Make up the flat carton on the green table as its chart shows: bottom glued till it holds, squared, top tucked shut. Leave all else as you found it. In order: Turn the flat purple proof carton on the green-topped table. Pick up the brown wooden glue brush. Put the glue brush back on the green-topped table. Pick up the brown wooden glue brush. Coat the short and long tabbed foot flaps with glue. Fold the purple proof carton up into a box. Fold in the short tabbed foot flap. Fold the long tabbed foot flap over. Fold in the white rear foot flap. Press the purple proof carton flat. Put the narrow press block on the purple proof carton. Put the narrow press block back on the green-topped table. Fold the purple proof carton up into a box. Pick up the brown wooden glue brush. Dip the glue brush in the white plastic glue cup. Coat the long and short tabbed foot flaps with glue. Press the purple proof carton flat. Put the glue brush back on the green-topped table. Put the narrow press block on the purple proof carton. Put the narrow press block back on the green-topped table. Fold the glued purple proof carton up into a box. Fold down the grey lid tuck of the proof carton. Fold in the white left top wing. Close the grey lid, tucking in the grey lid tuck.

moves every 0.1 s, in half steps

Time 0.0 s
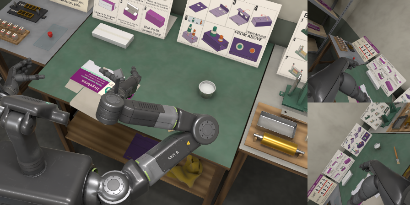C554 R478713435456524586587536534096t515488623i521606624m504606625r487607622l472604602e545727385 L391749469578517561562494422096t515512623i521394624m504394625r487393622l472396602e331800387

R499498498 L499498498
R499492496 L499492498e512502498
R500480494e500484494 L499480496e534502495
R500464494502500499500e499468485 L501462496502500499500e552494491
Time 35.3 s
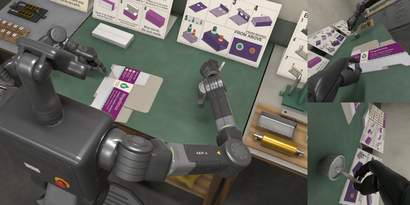C554 R577767481563558552436500577008t516534625i524557625m507557625r490543556l478541551e567730361 L440783496515597481401515499000t533422595i529390622m505460564r490463559l478462555e359745450

R498466496
R498454496
R496450497
R496434497
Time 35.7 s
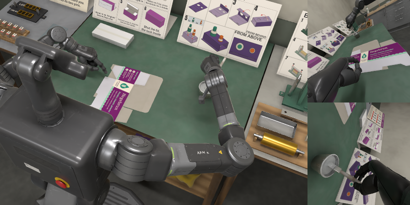C554 R577759480563558552436500577008t516534625i524557625m507557625r490543556l478541551e568728360 L440783496515597481401515499000t533422595i529390622m505460564r490463559l478462555e359745450

R496420497
R498438496
R499470498
R499494498
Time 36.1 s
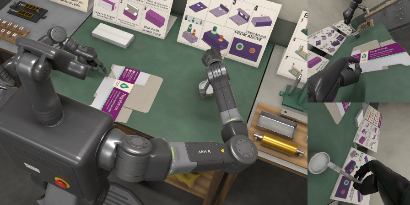C554 R576750480563558552436500577008t516534625i524557625m507557625r490543556l478541551e570723360 L440783496515597481401515499000t533422595i529390622m505460564r490463559l478462555e359745450

hold
hold
hold
hold
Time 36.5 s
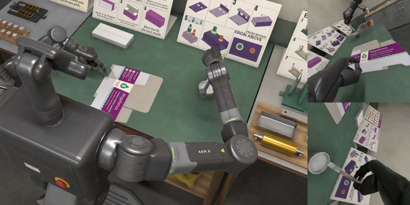C554 R576750480563558552436500577008t516534625i524557625m507557625r490543556l478541551e570723360 L440783496515597481401515499000t533422595i529390622m505460564r490463559l478462555e359745450

Rt501514495i498492497m499495498 L496498497
hold
hold
hold
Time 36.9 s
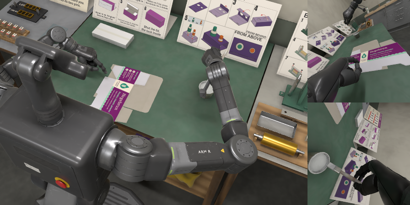C554 R576750480563558552436500577008t515534624i524557625m506557625r490543556l478541551e570723360 L440783496515597481401515499000t533422595i529390622m505460564r490463559l478462555e359745450

hold
hold
hold
hold
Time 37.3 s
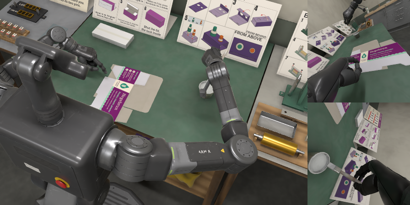C554 R576750480563558552436500577008t515534624i524557625m506557625r490543556l478541551e570723360 L440783496515597481401515499000t533422595i529390622m505460564r490463559l478462555e359745450

hold
hold
hold
hold
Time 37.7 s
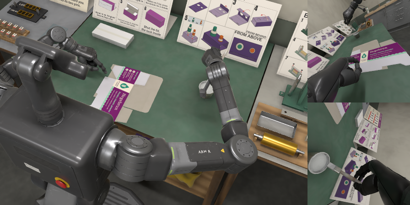C554 R576750480563558552436500577008t515534624i524557625m506557625r490543556l478541551e570723360 L440783496515597481401515499000t533422595i529390622m505460564r490463559l478462555e359745450

hold
hold
hold
hold
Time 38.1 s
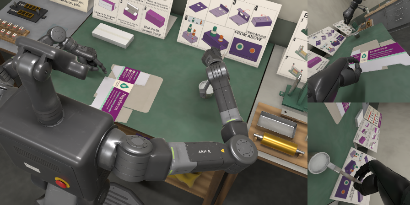C554 R576750480563558552436500577008t515534624i524557625m506557625r490543556l478541551e570723360 L440783496515597481401515499000t533422595i529390622m505460564r490463559l478462555e359745450

hold
hold
R459500515500498500500 L497528499
R421504533499496503500 L496554497
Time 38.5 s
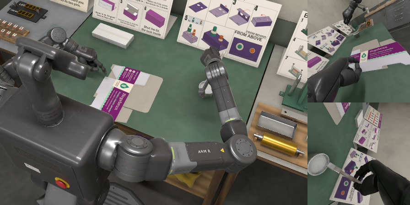C554 R573750482562558553435500576008t515534624i524557625m506557625r490543556l478541551e569724361 L440786496515597481401515499000t533422595i529390622m505460564r490463559l478462555e359745450

R390508548497492504500e475520563 L498560496
R391506550495492504500 L499538498
R393506549495492504500 L499524498
R394506546495494504500 L497518499
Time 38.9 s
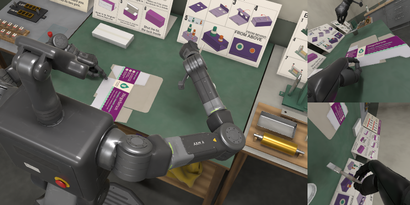C554 R552752492558561554432500573008t515534624i524557625m506557625r490543556l478541551e564728373 L440794496515597480401515499000t533422595i529390622m505460564r490463559l478462555e361748448

R395506545497494504500 L497514499
R392506547497492504500 L494510501
R394508548497492504500 L492510502
R394508548497494504500 L490508502
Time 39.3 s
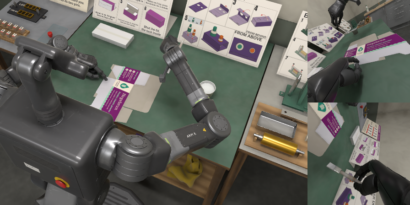C554 R532754501554564555428501570008t515534624i524557625m506557625r490543556l478541551e555731387 L439796497515597481401515499000t533422595i530388621m505460564r490463559l478462555e361749448

R394508546497494504500 L493506499i499501500
R394506546495492504500
R395506545495492504500 Li498504501
R395508545497494504500 L499502498i497505502
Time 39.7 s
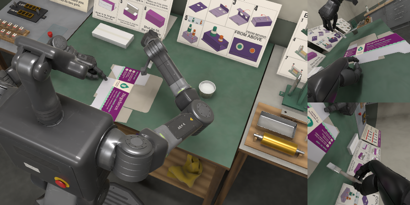C554 R511756510550567555425501567008t515534624i524557625m506557625r490543556l478541551e543732399 L438797497516597480401516499000t533422595i530386619m505460564r490463559l478462555e361749448

R393514540497494504500
R392518534
R392526525e427506541 Li497506503
R391534518501498502500 Li497507503
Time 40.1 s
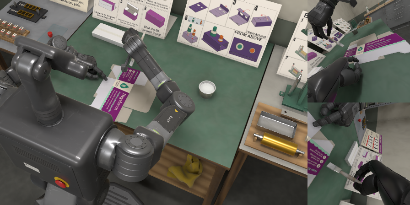C554 R490761517548568555424501565008t515534624i524557625m506557625r490543556l478541551e529733409 L438797497516597480401516499000t533422595i530386619m505460564r490463559l478462555e361749448

R402538513 Li497508503
R417542511e437508521 Li497509503
R450548506e461498516 Li497510504
R479548503e485492510
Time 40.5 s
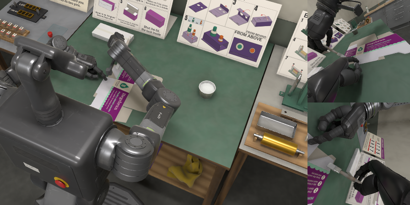C554 R476769520548568556424500565008t515534624i524557625m506557625r490543556l478541551e517735414 L438797497516597480401516499000t533422595i529387620m505460564r490463559l478462555e361749448

R501536502e498492505 Li497510504
R505522502e500492504 Li497510504
R504510503e500490504 Li497511503
R503508501e500490504 Li497510503
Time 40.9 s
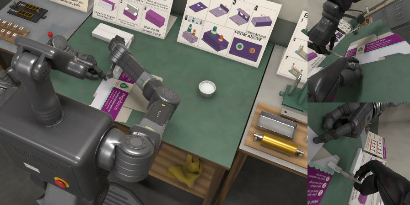C554 R477774520547568556424500565008t514534624i524557625m506557625r490543556l478541551e517733414 L438796497516597480401516499000t533422595i529389621m505460564r490463559l478462555e361749448

R504504503t503514496i498492497m500493497e503488505
R506502504e503486507 Li497510503
R509498505e503484507
R510496506e502484508
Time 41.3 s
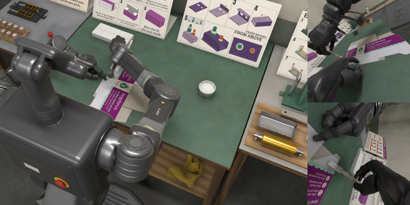C554 R478775521547568556424500565008t515534625i524557625m506557625r490543556l478541551e518730416 L438796497517597480401517499000t533422595i529390621m505460564r490463559l478462555e361749448

R510498506e501484506
R508498507e499484507
R507496506
R507498506
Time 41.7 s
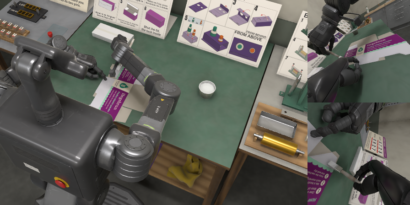C554 R479775523547568556424500565008t515534625i524557625m506556625r490543556l478541551e518728417 L438796497517597480401517499000t533422595i529390621m505460564r490463559l478462555e361749448

R507498506
R507498506
R507496506 Li498510504
R507496506
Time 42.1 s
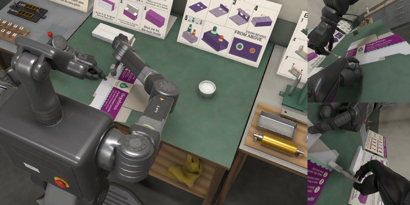C554 R480775524547568556424500565008t515534625i524557625m506556625r490543556l478541551e517727417 L438796497517597480401517499000t533422595i529390621m505460564r490463559l478462555e361749448

R504486505
R501478502
R488480494 Li498509503
R477492484
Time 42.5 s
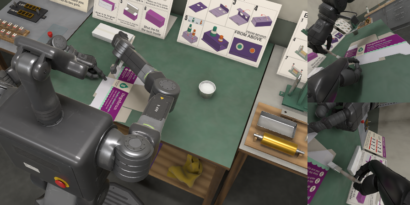C554 R480772525547568556424500565008t515534625i524557625m506556625r490543556l478541551e517726418 L438796497517597480401517499000t533422595i529390622m505460564r490463559l478462555e361749448

R466500481 Li498508502
R465502481
R479504488 Li498509502
R493506494 Li498510503
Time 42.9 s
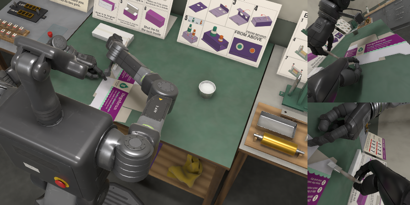C554 R474773522547568556424500564008t515534625i524557625m506556625r490543556l478541551e516728417 L438796497517597480401517499000t533422595i529390621m505460564r490463559l478462555e361749448

R504508500
R504510500
R505506502
R504502505
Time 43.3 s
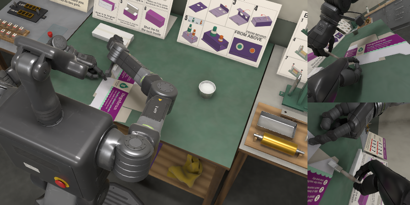C554 R475775523547568556424500565008t515534625i524557625m506556625r490543556l478541551e515728417 L438796497517597480401517499000t533422595i529390621m505460564r490463559l478462555e361749448

R507498506 Li497510503
R507498506
R508496507
R508496507
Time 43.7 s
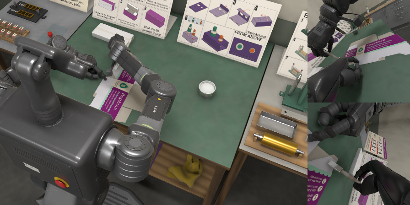C554 R476775524547568556424500565008t515534625i524557625m506556625r490543556l478541551e514728418 L438796497517597480401517499000t533422595i529390621m505460564r490463559l478462555e361749448

R508498507
R507498506
R507498506
R507496506
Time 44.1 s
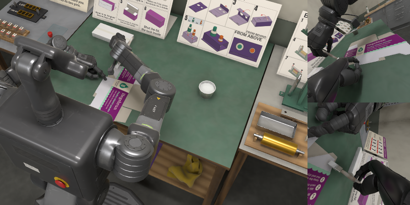C554 R478775526547568556424500565008t515534625i524557625m506556625r490543556l478541551e514727418 L438796497517597480401517499000t533422595i529390621m505460564r490463559l478462555e361749448

R507498506
R507496506
R506488504t501515495i498493498m500495497
R504478500
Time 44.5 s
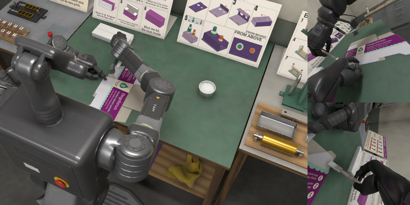C554 R478773527547568556424500564008t515534625i523557625m507557625r490543556l478541551e513726419 L438796497517597480401517499000t533422595i529390621m505460564r490463559l478462555e361749448

R497480488
R490492474
R484500466
R484502466
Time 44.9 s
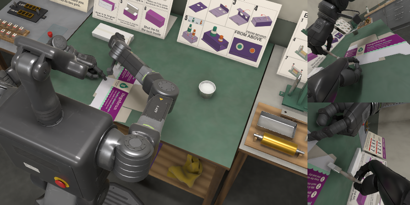C554 R476772523547568556424500564008t515534624i523557626m507557625r490543556l478541551e516727417 L438796497517597480401517499000t533422595i529390621m505460564r490463559l478462555e361749448

R492502479e510502498
R496508491
R503510501
R503510501
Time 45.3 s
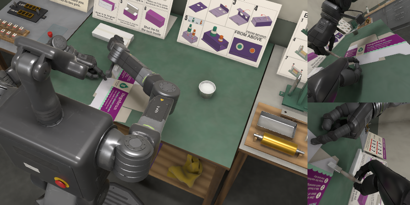C554 R476774521547568556424500565008t514534624i523557626m507557625r490543556l478541551e517728417 L438796497517597480401517499000t533422595i529390621m505460564r490463559l478462555e361749448

R505506502
R504502505 Li498510504
R507498506
R508496507
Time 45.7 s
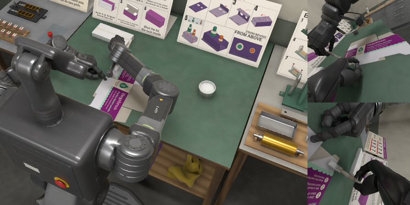C554 R477775522547568556424500565008t514534624i523557626m507557625r490543556l478541551e517728417 L438796497517597480401517499000t533422595i529390622m505460564r490463559l478462555e361749448

R510496506 Li498509503
R508498507
R507498506
R507498506
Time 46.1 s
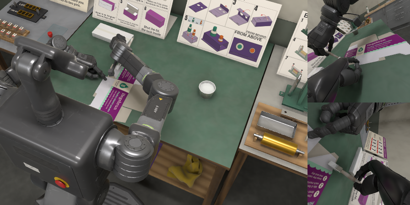C554 R478775524547568556424500565008t514534624i523557626m507557625r490543556l478541551e516727418 L438796497517597480401517499000t533422595i529390622m505460564r490463559l478462555e361749448

R507498506
R507498506 Li498508502
R506498504
hold
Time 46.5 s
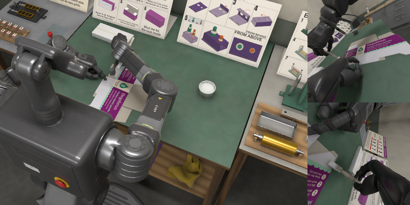C554 R479775525547568556424500565008t514534624i523557626m507557625r490543556l478541551e515727418 L438796497517597480401517499000t533422595i529390621m505460564r490463559l478462555e361749448

Li498510502
hold
hold
Li497511503
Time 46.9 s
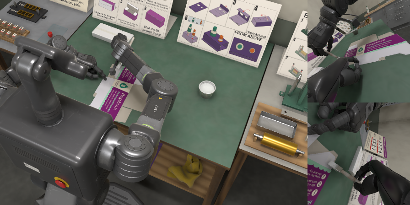C554 R479775525547568556424500565008t514534624i523557626m507557625r490543556l478541551e515727418 L438796497517597480401517499000t533422595i529390621m505460564r490463559l478462555e361749448

hold
R503498496
hold
Rt503514496i499493497m499494498 Li497512504
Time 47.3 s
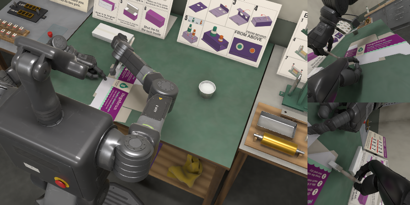C554 R479775525547568556424500565008t514534624i523557626m507557625r490543556l478541551e516727418 L438796497517597480401517499000t533422595i529390621m505460564r490463559l478462555e361749448

hold
hold
R503498501 Li498511504
R504496505 Li498510504
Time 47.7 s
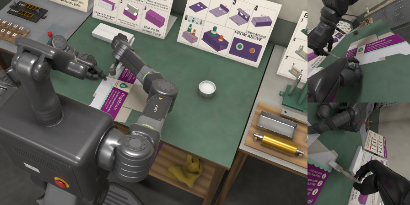C554 R480775525547568556424500565008t515534625i523557625m506557625r490543556l478541551e516727418 L438796497517597480401517499000t533422595i529391622m505460564r490463559l478462555e361749448

R504486505
R505474502
R510456498 Li497509503
R518444491 Li497508503
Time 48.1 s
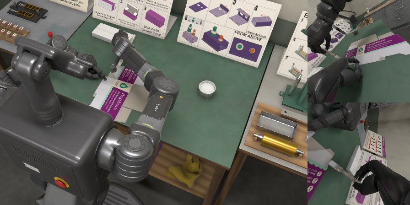C554 R481769526547568556424500565008t515534625i523557625m506556625r490543556l478541551e517725418 L438796497517597480401517499000t533422595i529390622m505460564r490463559l478462555e361749448

R541440470
R564446443 Li498508502
R581452428e609482450
R580456426
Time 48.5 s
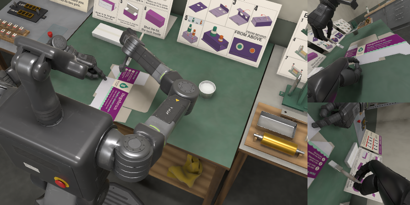C554 R492759516547568556423500564008t515534625i523557625m506556625r490543556l478541551e532722413 L438796497517597480401517499000t533422595i529390622m505460564r490463559l478462555e361749448

R554470450 Li498509502
R522488476
hold
Li498509503
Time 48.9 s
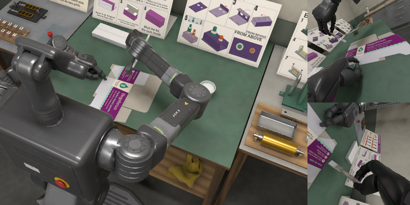C554 R497757511547568556424500564008t515534625i523557625m506556625r490543556l478541551e541720408 L438796497517597480401517499000t533422595i529390621m505460564r490463559l478462555e361749448

hold
R492498475500498500500
R474498437500492500500
R458498403500486500500t501514496
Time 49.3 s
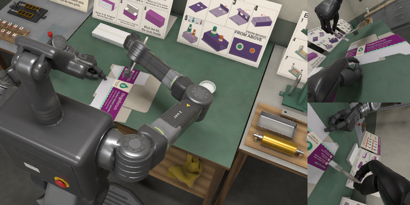C554 R494757505545568557422500562008t515534625i523557625m506556625r490543556l478541551e543721406 L438796497517597480401517499000t533422595i529390621m505460564r490463559l478462555e361749448

R453498387500482500500
R452498385500482500500e538512460
R451500388498484501500e532510465
R449500389498484501500e525510468 Li498509503
